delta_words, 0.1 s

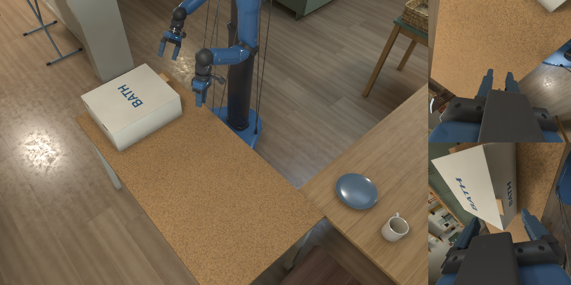R -277 1183 1453, -34 74 -58, 59 65 48, 94. L -86 1136 1068, -11 97 -24, 42 26 87, 30. Base. Camera 1408, -2 81 59, 100 2 0

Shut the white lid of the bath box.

done
